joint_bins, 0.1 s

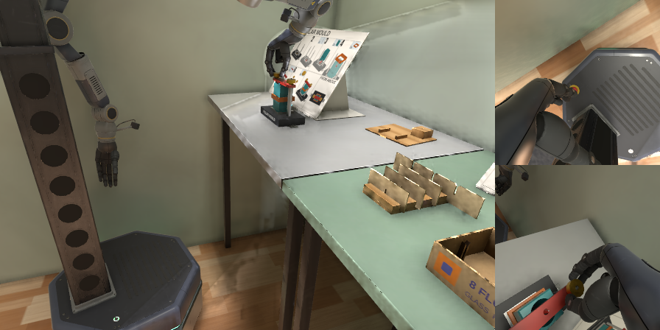R joints 24 59 -67 43 90 -82 -94, 550 -133 940, 0 -1 -100, -23 97 -1, 20, tips 15 30 123, 24 64 125, 6 67 125, -10 40 66, -22 39 59. L joints 12 -21 5 39 16 -29 53, 42 153 564, -16 -71 -69, 2 -70 72, 96, tips 15 12 123, 21 -106 124, 4 -106 125, -13 -107 122, -28 -104 102. Torso joints 720. Base. Camera -106 -953 1109, 50 75 -43, 84 -55 1

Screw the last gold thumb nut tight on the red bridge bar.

145 118 121 156 108 150 177 6 129 133 125 128 125 127 128 125 126 128 128 128 128 128 128 128 128 128 128 128 128 128 255 128 128 128 128 128 128 128 128 128 128 128 128 128 128 128 128 128 128 128
